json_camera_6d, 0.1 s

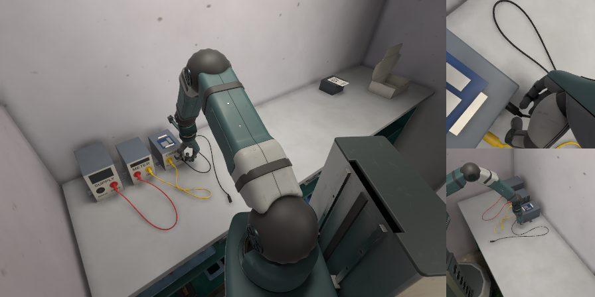R -175 56 1004, -52 79 31, 67 16 73, 8, tips 18 30 107, 18 64 107, 7 44 72. Base. Camera 758, 1 -75 -66
{"arm": {"position": [-0.175, 0.056, 1.004], "rotation": [-0.526, -0.590, 0.613, 0.671, 0.155, 0.725], "gripper": 0.008, "thumb": [0.018, 0.030, 0.107], "index": [0.018, 0.064, 0.107], "middle": [0.007, 0.044, 0.072]}, "base": [0.000, 0.000, 0.000]}

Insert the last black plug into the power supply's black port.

{"arm": {"position": [-0.175, 0.057, 1.004], "rotation": [-0.527, -0.588, 0.614, 0.673, 0.153, 0.724], "gripper": 0.012, "thumb": [0.018, 0.028, 0.107], "index": [0.017, 0.066, 0.108], "middle": [0.007, 0.044, 0.074]}, "base": [0.000, 0.000, 0.000]}
